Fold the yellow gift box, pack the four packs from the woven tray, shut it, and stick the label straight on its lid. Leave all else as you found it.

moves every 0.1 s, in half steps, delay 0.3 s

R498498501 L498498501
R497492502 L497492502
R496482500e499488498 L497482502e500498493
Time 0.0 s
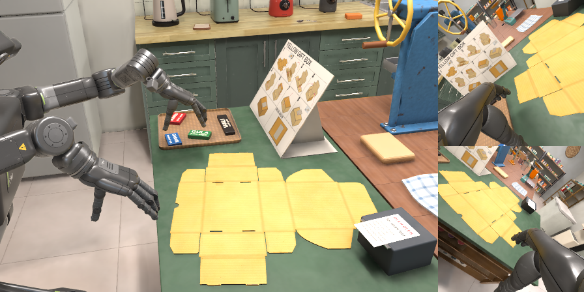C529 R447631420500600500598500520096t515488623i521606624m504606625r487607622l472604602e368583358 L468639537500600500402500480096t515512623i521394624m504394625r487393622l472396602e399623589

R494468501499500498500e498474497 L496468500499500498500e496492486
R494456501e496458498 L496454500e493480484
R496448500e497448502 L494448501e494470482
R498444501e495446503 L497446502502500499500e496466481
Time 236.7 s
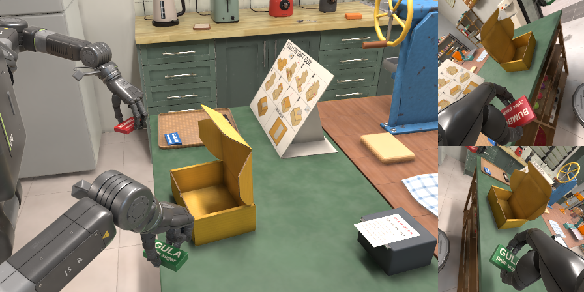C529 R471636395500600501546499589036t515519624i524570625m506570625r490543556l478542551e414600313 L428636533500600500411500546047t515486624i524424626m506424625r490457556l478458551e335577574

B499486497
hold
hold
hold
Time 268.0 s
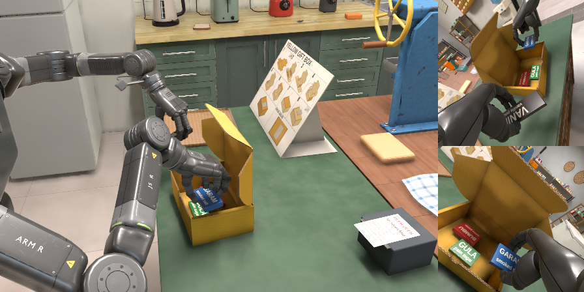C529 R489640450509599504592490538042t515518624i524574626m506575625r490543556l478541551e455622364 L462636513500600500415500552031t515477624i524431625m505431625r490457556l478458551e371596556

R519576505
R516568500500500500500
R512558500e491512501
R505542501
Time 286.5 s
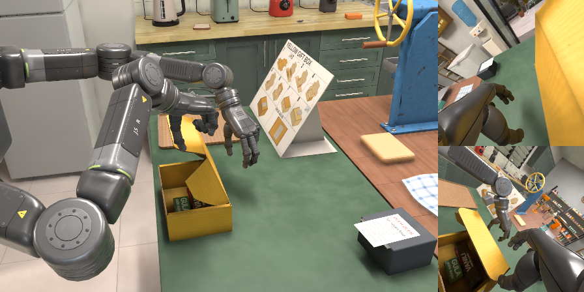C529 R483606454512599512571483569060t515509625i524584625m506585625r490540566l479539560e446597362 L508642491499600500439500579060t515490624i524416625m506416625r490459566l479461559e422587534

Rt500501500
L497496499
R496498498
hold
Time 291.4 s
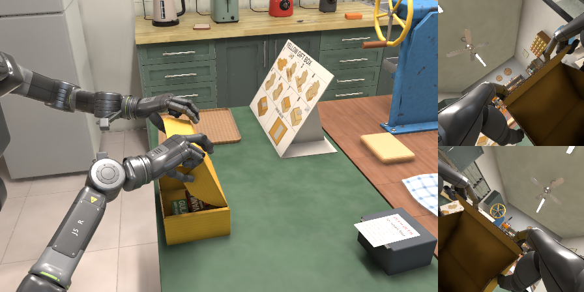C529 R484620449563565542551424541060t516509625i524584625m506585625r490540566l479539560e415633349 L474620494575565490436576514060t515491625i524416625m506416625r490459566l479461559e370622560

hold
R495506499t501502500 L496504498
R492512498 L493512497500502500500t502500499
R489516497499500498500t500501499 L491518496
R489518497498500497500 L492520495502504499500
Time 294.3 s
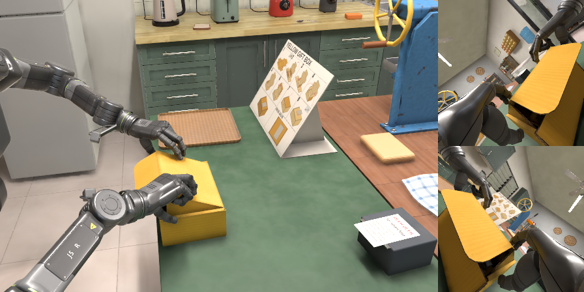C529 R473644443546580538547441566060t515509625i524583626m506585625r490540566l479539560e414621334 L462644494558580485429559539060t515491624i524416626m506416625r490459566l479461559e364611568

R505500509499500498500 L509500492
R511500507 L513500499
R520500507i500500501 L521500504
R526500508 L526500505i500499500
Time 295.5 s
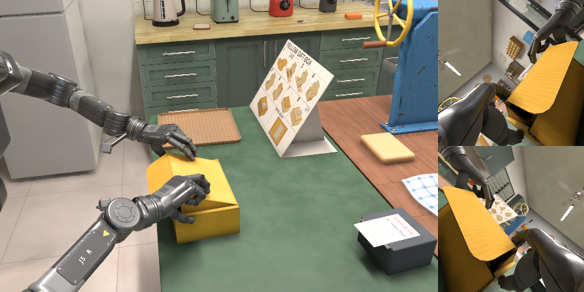C529 R482646446554575540541436565060t514509624i523584625m506585625r490540566l479539560e414626339 L471645495566574487435564541061t514491624i523416626m506416625r490459566l479461559e365618564

R522478494502506508500 L530452524t499501500
R522478494502506508500 L530454524501498502500
R522476494502504508500i501498500 L532464523505492509500
R520476495501504509500 L536472525511482514500i499500500
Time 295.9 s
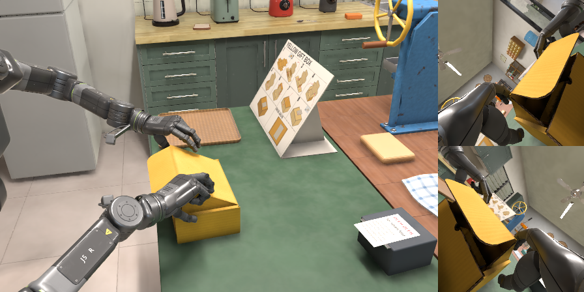C529 R485643443552576539544437564060t516510624i524585625m506585625r490540566l479539560e415623337 L474640500566574487435565541060t515490624i524416626m506416625r490459566l479461559e366614566

R518476494501504509500i500499500 L536482525516478519500
R518476494502506508500i499501500 L535486523518476522500
R513472490499506510500 L536488525519476524500e561472485
R508468486495504512500 L538492524519476524500e565472480
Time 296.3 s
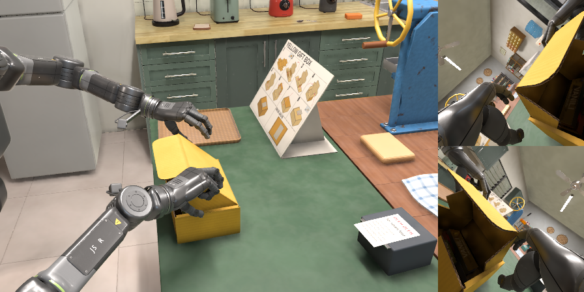C529 R489638442549578539550439561060t515509624i524584625m506585625r490540566l479539560e419619337 L481633506561579497428558538060t515491624i524416626m506416625r490459566l479461559e373605568

R504466484494504510500 L540494516516486523500
R502468485494506510500 L539496507512500521500
R498466485494506513500e519454493 L539498500505514520500
R494464485490504515500e519450493 L542502492501526521500
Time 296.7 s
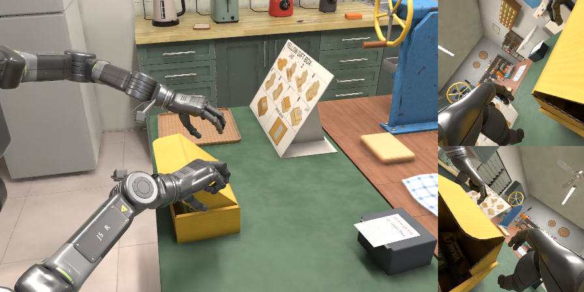C529 R492633440544583536557444560060t515509624i523584625m506585625r490540566l479539560e423613337 L489632512545587517413539531060t515491624i523416626m506416625r490459566l479461559e386599566

R494464485490504515500e517456497 L542504484498532520500
R491464489490504515500 L540504481495532519500
R487464494489504513500 L537506476496532521500
R481464500489504513500 L531508470498534520500
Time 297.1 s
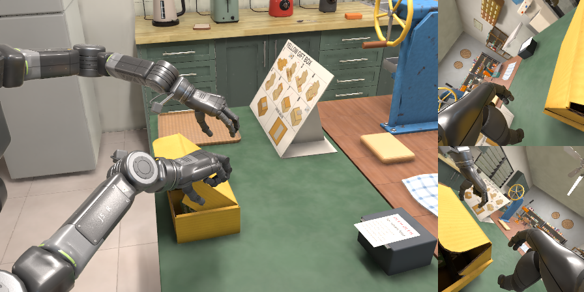C529 R491626436537588529564453561060t515509624i523584625m506585625r490540566l479539560e427604335 L498633511533593516413524543060t515491624i523416626m506416625r490459566l479461559e396594561

R480466502490504515500 L524512462498534520500
R480464505490504515500 L517514458496534521500
R481466507489504513500 L511514452496532521500
R479466508490504515500 L508516451497532518500
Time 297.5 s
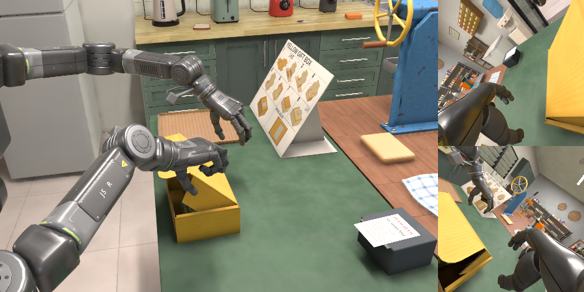C529 R488620435528594522571465561060t515509624i523584625m506585625r490540566l479539560e430597336 L505636505521597507423512563060t515491624i523416626m506416625r490459566l479461559e406590554

R477466509490506515500 L507518449497532518500
R479468508491506512500 L505516453497530518500
R485480506495502508500 L502508468498520513500
hold
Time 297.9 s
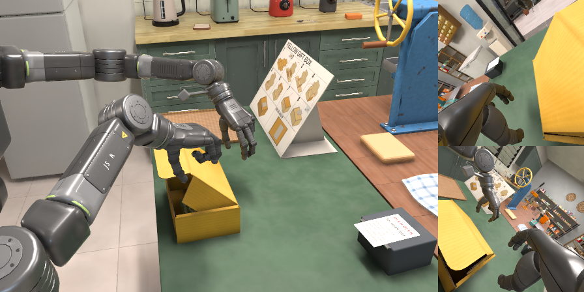C529 R484613436518597514576477561060t515509624i523584625m506585625r490540566l479539560e434591340 L507639495508600501439504579060t515491624i523416626m506416625r490459566l479461559e416591542

hold
hold
L497498502
hold
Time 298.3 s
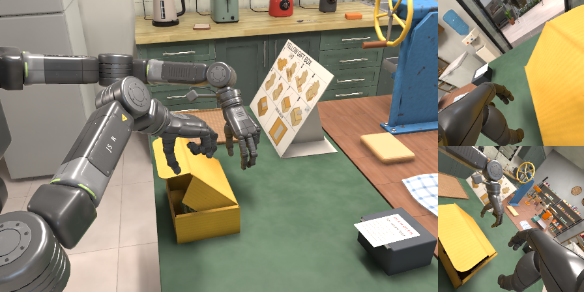C529 R482610437513599511578483560060t515509624i523584625m506585625r490540566l479539560e437588343 L508641490500600500449500586060t515491624i523416626m506416625r490459566l479461559e423592530

R498498501
hold
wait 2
R484500533 L493510488500510500500
R472504563 L490524476500520500500
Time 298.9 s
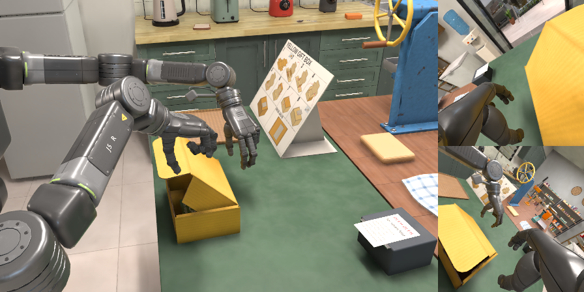C529 R482610437513598511578483560060t515509624i523584625m506585625r490540566l479539560e437588343 L508641490500600500449500586060t515491624i523416626m506416625r490459566l479461559e423592531

R466508580 L489530469500522500500
R467508578e528500567 L489528474502520499500
R466508576e525498566 L487522475502518499500
R467506573499498498500 L487520478500514500500
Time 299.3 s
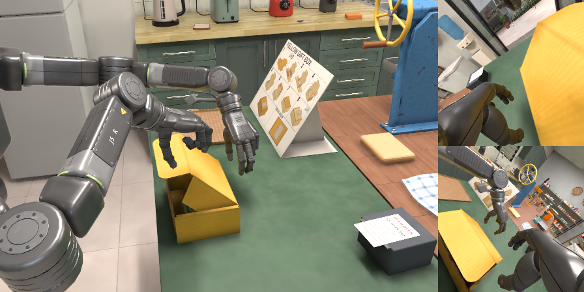C529 R478611446513598511578483561060t515509624i523584625m506585625r490540566l479539560e440588348 L507645486500600500457500590060t515491624i523416626m506416625r490459566l479461559e424593528

R468508572 L487516482500510500500
R472512566 L489512486500506500500
R481524542 L488510488
R488536519 L487508489
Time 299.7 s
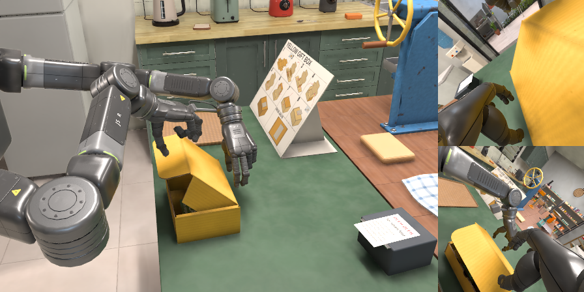C529 R472613462514598510577483561060t515509624i523584625m506585625r490540566l479539560e446589362 L505650481500600500468500595060t515491624i523416626m506416625r490459566l479461559e425596523

R495536503502500499500
R496532498503500498500
R498528497503500498500
R499530498504500495500
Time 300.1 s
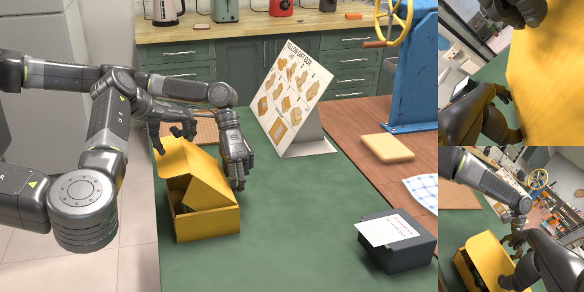C529 R469619470514599510577483561060t515509624i523584625m506585625r490540566l479539560e447592372 L503653479500600500469500595060t515491624i523416626m506416625r490459566l479461559e425598524

R503528498509500488500t499500500
R505526497515500482500e486530476
R508526498513500483500
R513526502t499502500
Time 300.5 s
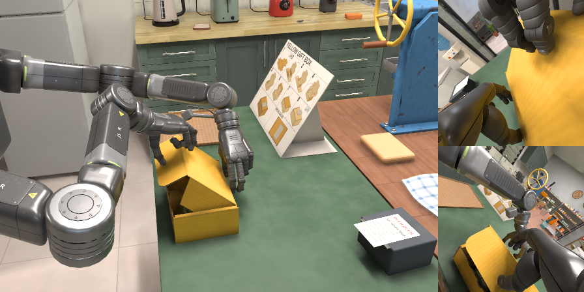C529 R469625470517598513577479561061t516508624i523584625m506585625r490540566l479539560e446597370 L503653479500600500469500595060t515491624i523416626m506416625r490459566l479461559e424598524

R521528504498500501500 Li501500499
R522532506496500505500
R511534503502500499500t498504500
R496536498508500490500
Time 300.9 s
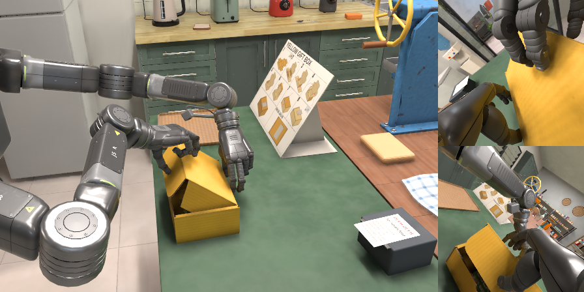C529 R472631470525595520574468559062t516507624i523584625m506585625r490540566l479539560e443602367 L503653479500600500469500595060t515491624i523416626m506416625r490459566l479461559e424598524

R489532493511500484500t498505500 L496498498
R488530491513500483500t498506500 Li502500501
R489526493512500486500 L496498498
R490522494508500490500 Lt501500500
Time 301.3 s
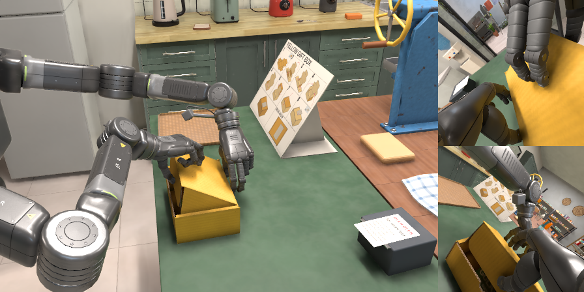C529 R473638471527594521574466558063t516507624i523584625m506585625r490540566l479539560e442607367 L503653479500600500469500595060t515491624i523416625m506416625r490459566l479461559e424598524

R493510497497500502500e503494501
R496500500485500518500t498504500
R498494501479500527500
R498496501477500528500i501498501m500499500
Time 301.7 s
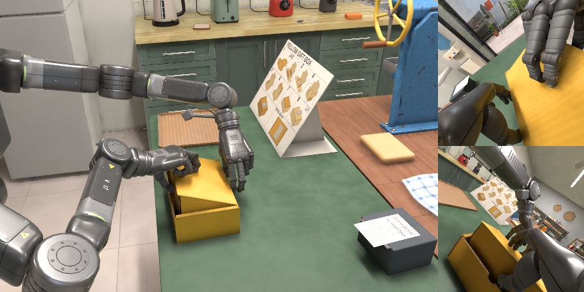C529 R471643469534590527571456556060t515510624i523585625m506585625r490540566l479539560e437614363 L503653479500600500469500595060t515491624i524416626m506416625r490459566l479461559e425598524

R498498501477498528500 Li501499500
R498500501475498529500t500504500i500497500m500498500l500500499
R497502502475500529500t501508500i500495500m500497500r500500498l500500498
R497504502477500528500t501509499m500496499r500500497l501500497
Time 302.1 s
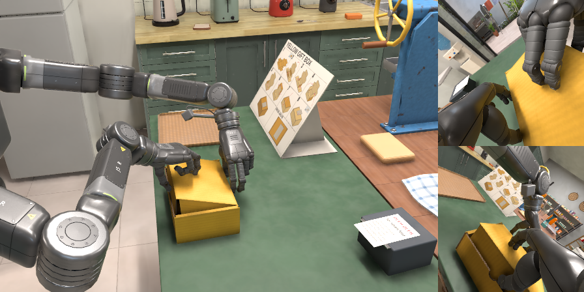C529 R470643469518597514577477560061t515510625i524586626m506585625r490540566l479539560e442607367 L503653479500600500469500595060t515491624i524416626m506416625r490459566l479461559e425598524

R497510502479500527500i500494500m500496499
R497514502481498523500t499505500r500500497l501500497
R497512502489498513500t499498500i500498499m500501500r500500497
R497508499t499491501i500503500m500504501r500500502l500500502 Li499501500
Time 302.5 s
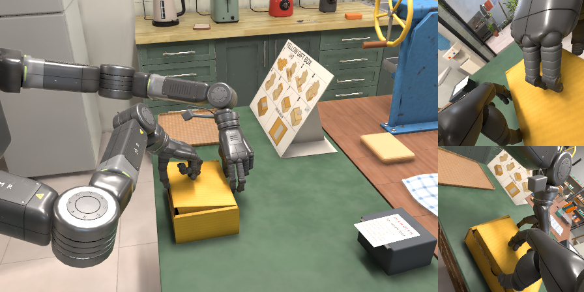C529 R470644469497600498578503562054t516514624i524585626m506582625r490540564l479539558e445601374 L503653479500600500469500595060t515491624i524415626m506416625r490459566l479461559e424598524

R496508498t500492500i500505500r500500502e501498502
R497508499
R499506498i500505500r500500502l500500502
hold
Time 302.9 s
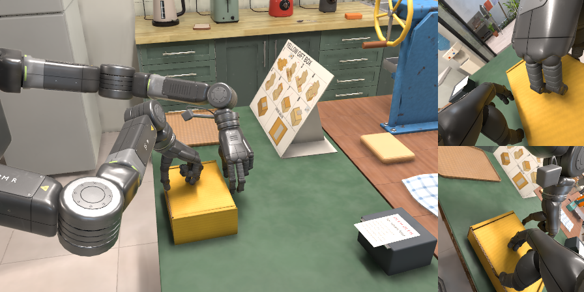C529 R469646469489599491577514562055t515512625i524582625m506583625r491540563l479539557e446600379 L503653479500600500469500595060t515491624i524415626m506416625r490459566l479461559e424598524

Rm500503501
Ri500506500
hold
Rm501504501
Ri501506500
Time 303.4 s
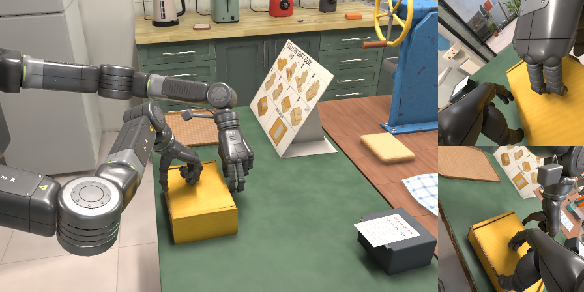C529 R469647469490599492577513562059t515509624i523583625m506583625r491540566l479539560e446599379 L503653479500600500469500595060t515491624i524416626m506416625r490459566l479461559e424598524

R499498494 L500488500500498500500t500496500i500503500m500504500
R499472482500496500500m500504501 L502454503500490500500t500490500i500509500m500509500
R501452462502494499500t500505500i500496500m500497500 L500426512500482500500t500488500i500512500m500512500e492466537
R504458432502492496500t500510500i500487500m499488499 L486424520499480498500t500489500i500511500m500511500e483464557
R503478407504492495500t500512500i500487500m500488499 L466444529500478500500t500494499i500504499m500503499r500500499
R504490397505490497500t500511500i500488500m500488500 L450466541500478500500t500502500i500502500m501500500r500501500
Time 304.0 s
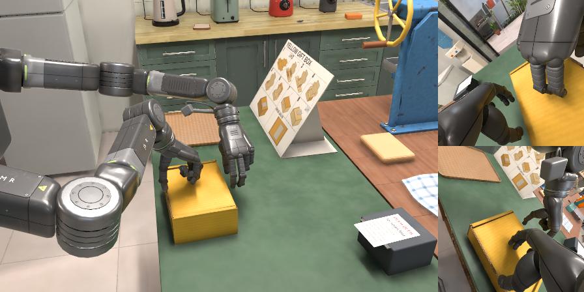C529 R469643467490599492576513564063t515509624i524589625m507586626r491540566l479539560e446598377 L503647480500600500465500594048t515485624i524422626m506422625r490459566l479461559e424596525

R506494396503490498500t500509500i499488500m500489500 L440480552500478500500t500499500i500502500m500502500
R506494401503492498500t500500499i499499500m500499500e461488402 L430492558500480500500t501487498i499508499m500507499r500500499l500500499
R505494399502492496500t501513497i499493499m500494498r499501499l500500499e454484404 L424496564500480500500t500501500i500501500m500500501r500500499l500500499
R507492398502490496500t500501500i500497500m500497500r499500500l500499500e448484408 L422498565498480501500t499501500m500500501r500499500l500500501
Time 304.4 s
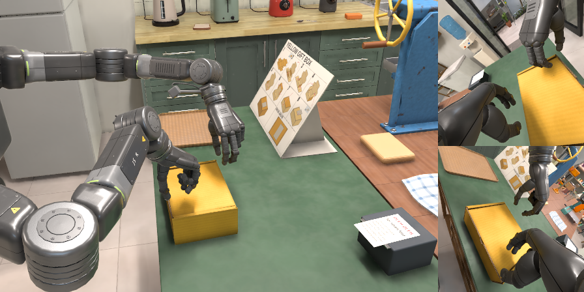C529 R471639448493600494572509569035t515522624i524573625m507572625r491540566l479539560e443596359 L496637487501600500450500587035t515478624i524429625m507428625r490460566l479461559e418591540

R505492399503490498500t499501501l500499500e444486417 L425498561498480501500r500500501l500500501
R507492398503492498500t500503500i500498500m500498500l501500500e439482420 L423498562501478502500i500499500
R505494399503492498500t502522493i499489497m499490496r500501498l500501498 L423498562501480502500
R507494398502492496500t500500501i501500500m500501500r500500501l500501500 L423498562500480500500
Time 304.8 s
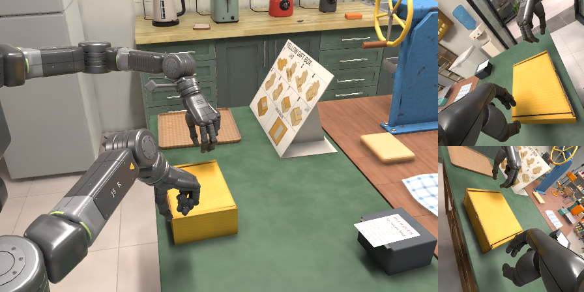C529 R472638426496600496568506574022t516529623i523566625m506565625r490540565l479539559e433594338 L481636501501600500438500578030t515476624i524431625m506430626r490460566l479461559e402590558

R506494401502490496500t499494502i501503501l500500501 L426498563498480501500
R506494401503490498500 L426498563499480503500
R507492410503492498500m500502501 L433498556501482502500
R503496447t500498500 L458500532500488500500
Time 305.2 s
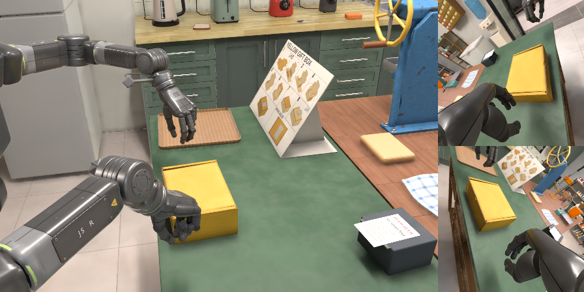C529 R474637405499600498563502578010t516536623i524562624m506562624r490540565l478539559e419590322 L465636514501600500426500567030t515476624i524431625m506431626r490460566l479461560e383588570

R501498483 L486500508500496500500
hold
hold
L501498502
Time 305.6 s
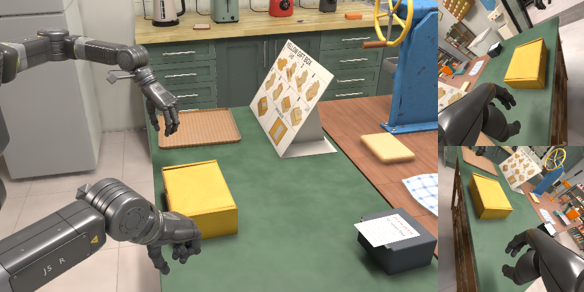C529 R474636390500600500559499580022t515529624i524565625m506566625r490540566l479539560e408587314 L453636524501600500419501559030t515476624i524431625m506431626r490460566l479461560e366585575

hold
B500498505
R497498499 B500494515
B500489529
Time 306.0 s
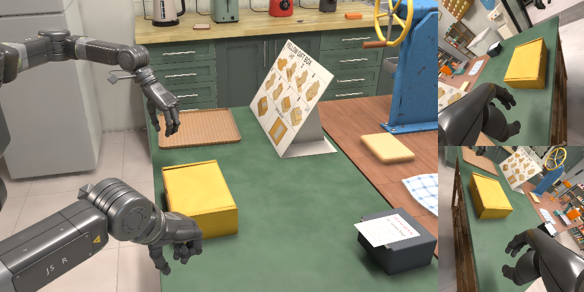C529 R475636390500600500559500580022t515528624i524565625m506566625r490540566l479539560e408587314 L454636524500600500419500559030t515476624i524431625m506431626r490460566l479461560e367585575

B501483542
B501478553
B501475561
B501473568
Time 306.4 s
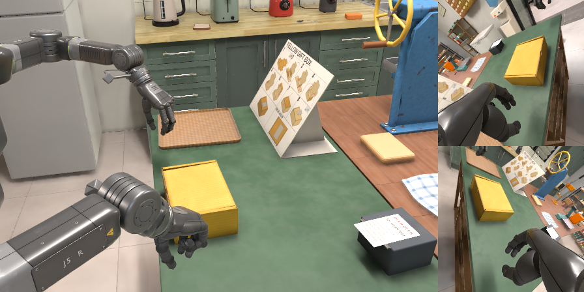C529 R478636395500600500554500584022t515528624i524565625m506566625r490540566l479539560e414587314 L449636527500600500416500554030t515476624i524431625m506431626r490460566l479461560e361585573

B502471573
B502470574
B502471573
B502472570
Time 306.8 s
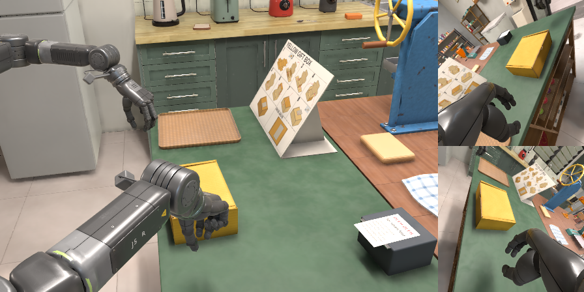C529 R487636408500600500537500593022t515528624i524565625m506566625r490540566l479539560e438587316 L433636532500600500407500537030t515476624i524431625m506431626r490460566l479461560e339585562

B501475562
B501479553
B501483543
B501488531
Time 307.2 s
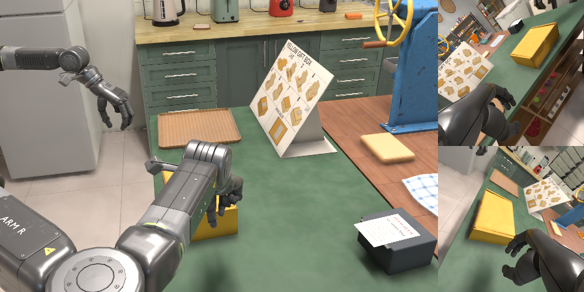C529 R494636424500600500516500599022t515528624i524565625m506566625r490540566l479539560e466587325 L415636534500600501401500516030t515476624i524431625m506431626r490460566l479461560e316585543

B500493517
hold
hold
hold
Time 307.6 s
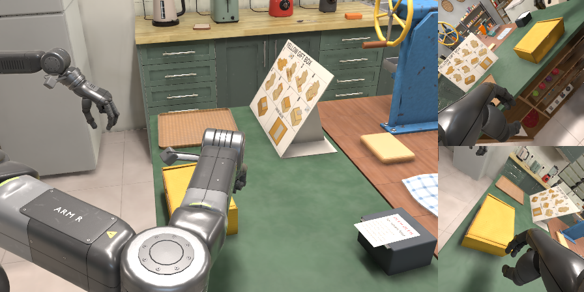C529 R497636434500600500505500600022t515528624i524565625m506566625r490540566l479539560e482587333 L405636534500600501400500505030t515476624i524431625m506431626r490460566l479461560e304585529

hold
hold
hold
R529502490512510497500
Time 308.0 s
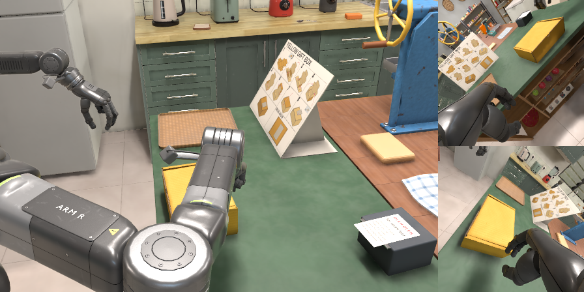C529 R496636435500600500505500600022t515528624i524565625m506566625r490540566l479539560e483587334 L404636534500600500400500504030t515476624i524431625m506431626r490460566l479461560e304585528

R557506482524520493500
R569508475530524492500
R569508475532524491500
R570510477531524489500
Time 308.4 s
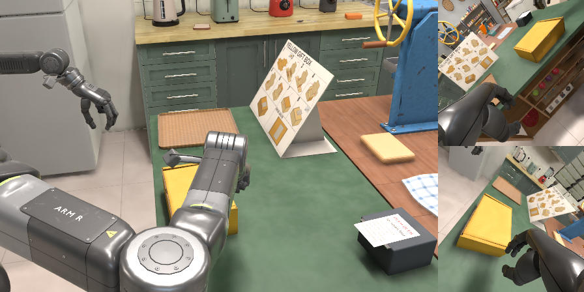C529 R500637434502600506509494599022t515528624i524565625m506566625r490540566l479539560e482586332 L405636534500600500400500504030t515476624i524431625m506431626r490460566l479461560e304585528

R569510480529524490500
R568510481530522492500
R567510479530522492500
R568510478529524490500
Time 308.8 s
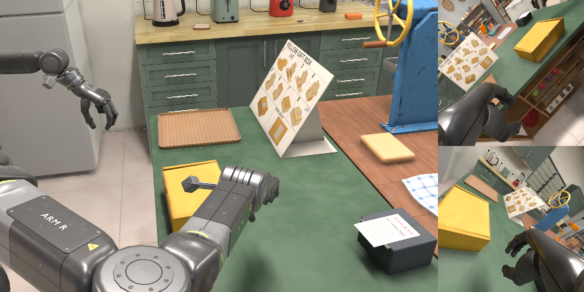C529 R516639429512596526525472593022t515528624i524565625m506566625r490540566l479539560e477585324 L405636534500600500400500504030t515476624i524431625m506431626r490460566l479461560e304585528

R569510480529526490500
R568510481530524492500
R570512481530524492500
R569512480529524490500
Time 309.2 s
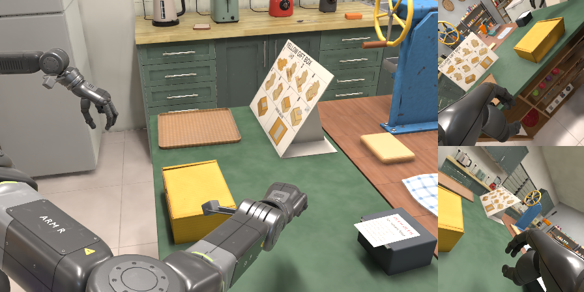C529 R531641426523587543537451579022t515528624i524565625m506566625r490540566l479539560e475586321 L405636534500600500400500504030t515476624i524431625m506431626r490460566l479461560e304585528

R569512480529524490500
R568512481530524492500
R564514486532524491500
R556518492531524489500
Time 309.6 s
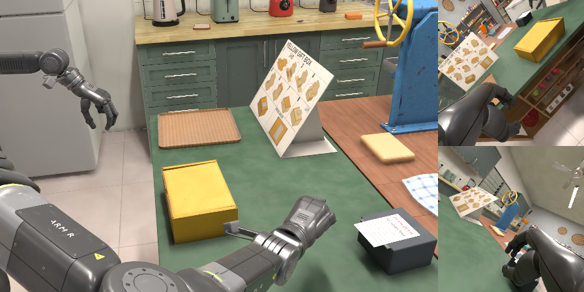C529 R546643422537574555546433559022t515528624i524565625m506566625r490540566l479539560e476590323 L405636534500600500400500504030t515476624i524431625m506431626r490460566l479461560e304585528

R546526498529524490500
R537532504528524493500
R527532507527524491500
R513522506518516494500
